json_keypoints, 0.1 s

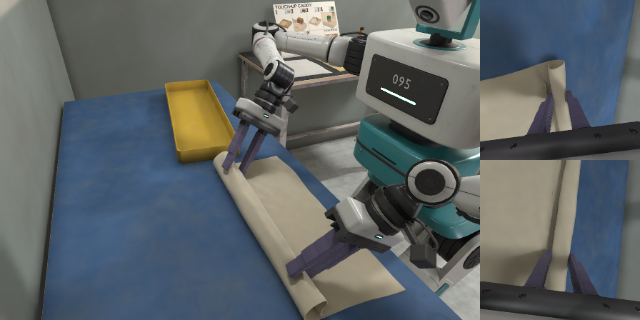R 478 -145 39, 57 24 -79, 81 -1 58, 39. L 484 191 36, 56 -28 -78, 81 -1 58, 28. Base. Camera 726 496 507, -32 -78 -54, -93 38 0
{"right": {"points": [409.8, -173.8, 133.2, 454.2, -144.1, 21.8, 501.8, -144.9, 55.9]}, "left": {"points": [417.3, 224.2, 130.1, 503.9, 190.9, 50.2, 464.8, 191.3, 22.2]}, "base": [0.0, 0.0, 0.000]}

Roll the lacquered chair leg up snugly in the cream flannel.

{"right": {"points": [390.3, -172.6, 119.9, 454.9, -144.6, 19.8, 489.4, -144.8, 53.6]}, "left": {"points": [398.4, 226.5, 115.0, 492.8, 192.7, 46.4, 465.7, 192.8, 19.6]}, "base": [0.1, 0.0, 0.000]}
